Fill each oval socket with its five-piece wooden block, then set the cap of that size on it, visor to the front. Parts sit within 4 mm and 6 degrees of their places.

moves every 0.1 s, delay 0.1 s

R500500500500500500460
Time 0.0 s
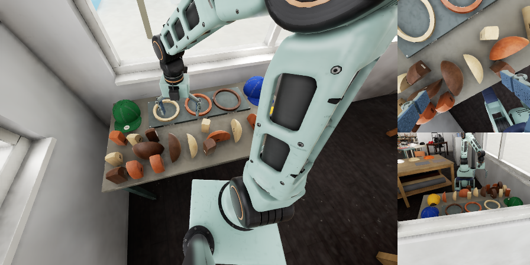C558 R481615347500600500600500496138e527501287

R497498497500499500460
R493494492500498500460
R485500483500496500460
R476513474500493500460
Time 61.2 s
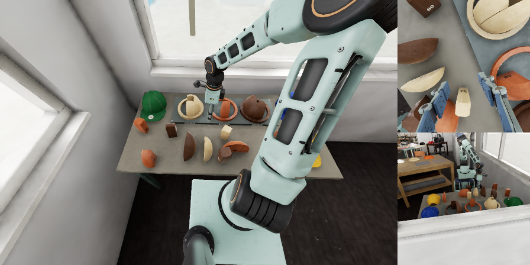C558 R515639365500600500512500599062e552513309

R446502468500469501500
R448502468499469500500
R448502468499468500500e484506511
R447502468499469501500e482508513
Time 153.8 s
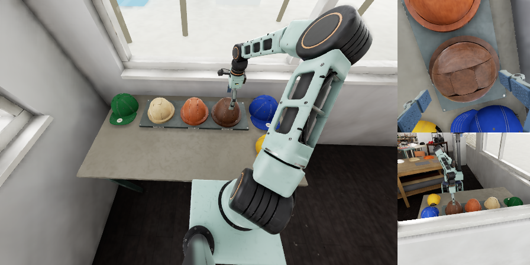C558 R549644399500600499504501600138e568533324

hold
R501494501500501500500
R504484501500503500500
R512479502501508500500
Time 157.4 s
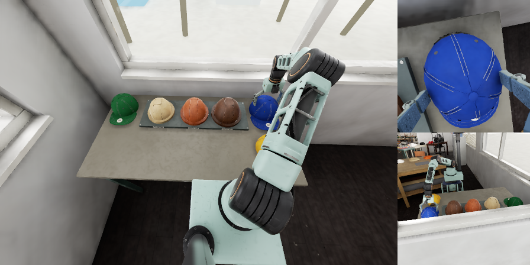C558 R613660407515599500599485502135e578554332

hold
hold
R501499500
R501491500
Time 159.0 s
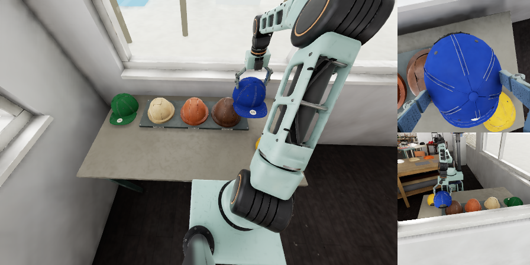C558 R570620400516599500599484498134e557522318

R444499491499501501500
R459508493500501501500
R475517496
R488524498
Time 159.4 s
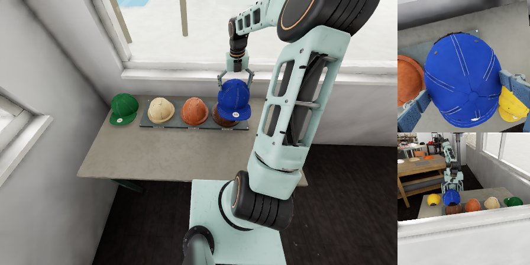C558 R549622397516599499599484496134e549519317

R495525499
R499516500
R500505500
hold
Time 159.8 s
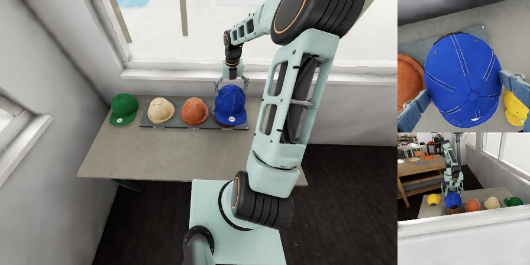C558 R547630397515599499599485496134e547521320

hold
R500509501499501500500
R499520501
R499529501
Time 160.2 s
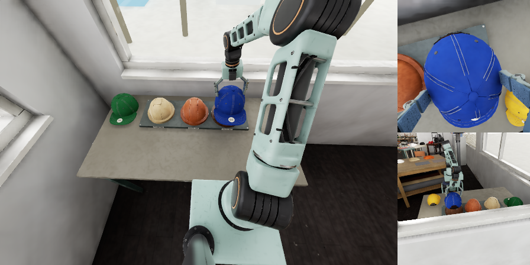C558 R547632397515599499599485495134e547522321

R499531500
R500528499
R500522500
R500516500
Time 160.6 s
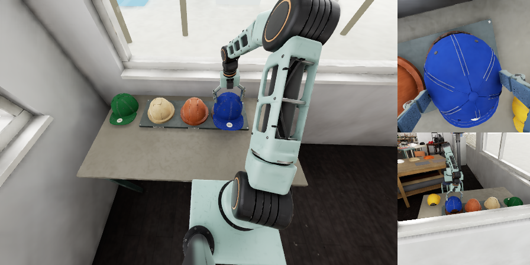C558 R546645397515599498599485495134e547527325

R500512499
R500510500
R500509500
hold
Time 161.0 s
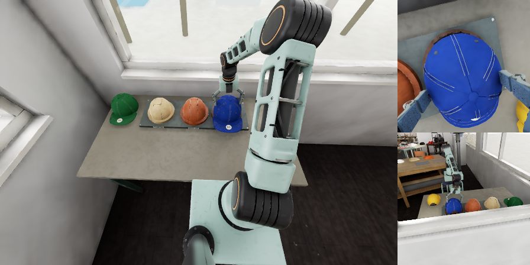C558 R546650397515599498599485495134e547529328

hold
R500500500
hold
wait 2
R500500499500500500510
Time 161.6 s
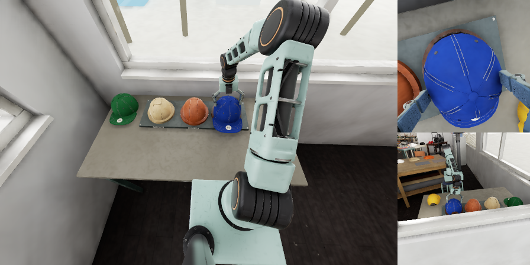C558 R546651397515599499599484495134e547530328

hold
R500493500
R500482500
R501469500
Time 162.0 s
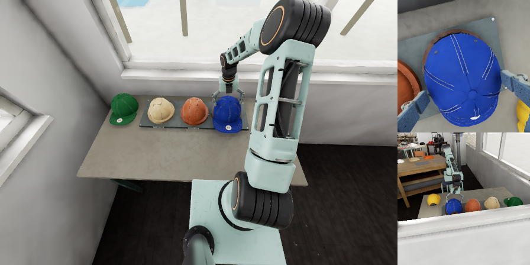C558 R546649397516599499599484495138e547530328

R503460499
R509463496e508484483
R517475492500500501500e512487485
R530490486
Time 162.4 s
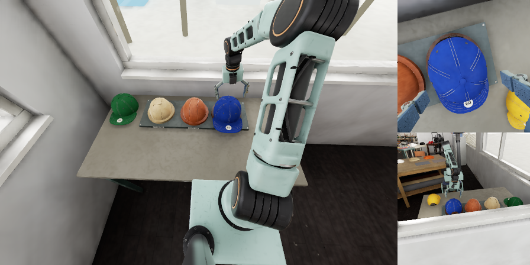C558 R549634396515599499599485495138e548523322

R543499480499500501500
R552504476500500502500
R557507474500500502500
R556507474500500502500
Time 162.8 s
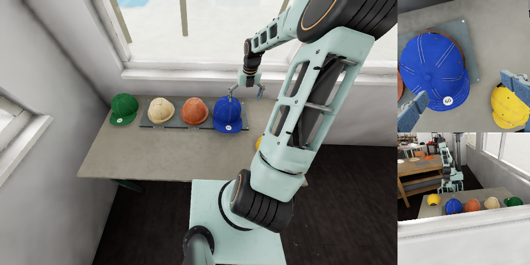C558 R568634387513599499599487495138e556518314

R556508474
R556508475500500501500
R556508474500500501500
R556508474500500502500
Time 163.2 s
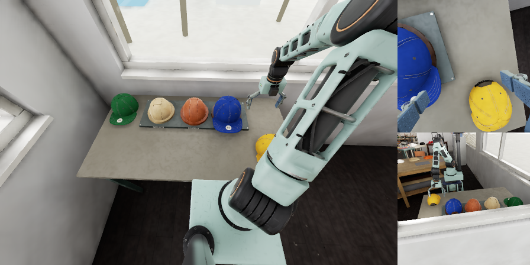C558 R592638375510599499599490495138e566517307

R555508474e529507486
R556508474500500501500
R556508474500500501500
R556508474500501501500
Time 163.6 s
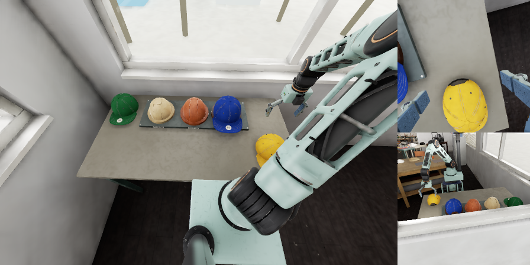C558 R616641364507600500600493496138e579519301

R556508474500501501500
R556508474500500501500
R556508474500500501500
R556508474500500501500
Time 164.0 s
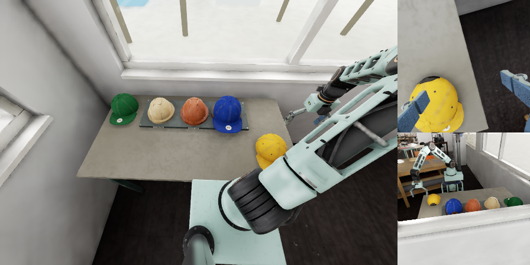C558 R640644353505600499600495495138e591525296

R556508474500500501500
R556508474500500501500
R556508474500500501500
R555508474500500501500
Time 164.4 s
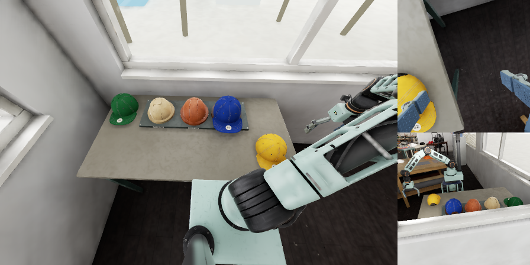C558 R665648341502600499600498495138e603536291

R554508475
R546507479500500500500
R534505484500500500500
R520503492
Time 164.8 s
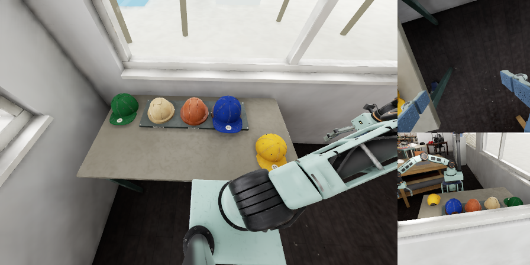C558 R685651331499600500600501496138e614553288

R509501497
hold
hold
hold
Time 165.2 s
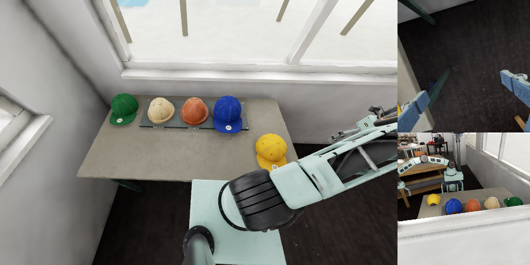C558 R689651330500600500600500496138e616558288

B500501500
B500503500
B500507500
B500512500
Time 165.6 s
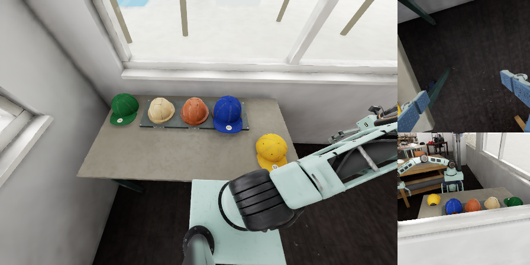C558 R689651330500600500600500496138e616558288

B500516500
B500519500
B500522500
B500525500
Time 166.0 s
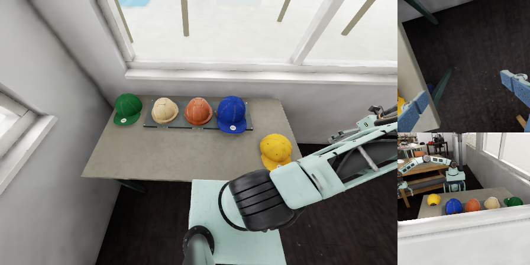C558 R689651330500600500600500496138e617558288

B500528500
B500531500
B500533500
B500535500
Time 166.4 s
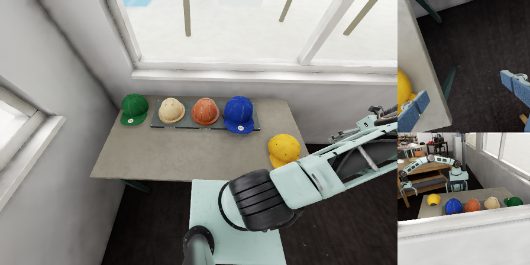C558 R689651330500600500600500496138e618558288

B500536500
B500537500
B500538500
B500539500
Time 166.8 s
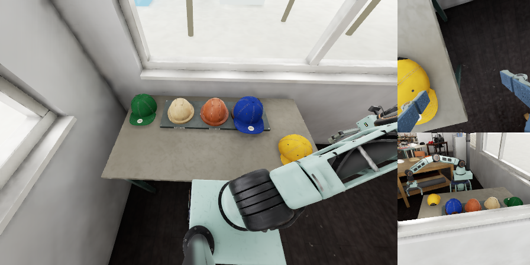C558 R689651330500600500600500496138e618558288

B500539500
B500538500
B500537500
B500536500
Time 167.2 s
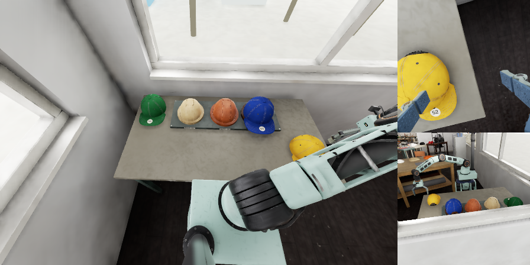C558 R689651330500600500600500496138e618558288

B500534500
B500532500
B500530500
B500528500
